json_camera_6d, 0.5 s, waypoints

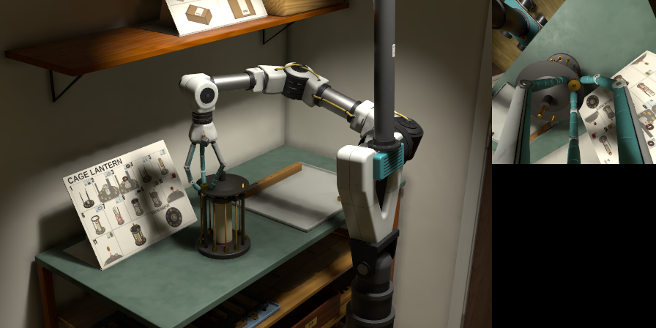R -125 64 2116, 1 92 38, -93 -14 35, 31, tips 0 -22 200, 19 11 200, -19 11 200. Base. Camera 1108, 0 -92 -38
{"arm": {"position": [-0.125, 0.064, 2.116], "rotation": [-0.375, 0.355, -0.856, -0.927, -0.138, 0.349], "gripper": 0.031, "thumb": [0.000, -0.022, 0.200], "index": [0.019, 0.011, 0.200], "middle": [-0.019, 0.011, 0.200]}, "base": [0.000, 0.000, 0.000]}

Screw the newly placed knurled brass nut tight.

{"arm": {"position": [-0.126, 0.065, 2.116], "rotation": [0.282, 0.365, -0.887, -0.959, 0.114, -0.258], "gripper": 0.030, "thumb": [0.000, -0.022, 0.200], "index": [0.019, 0.010, 0.200], "middle": [-0.019, 0.011, 0.200]}, "base": [0.000, 0.000, 0.000]}
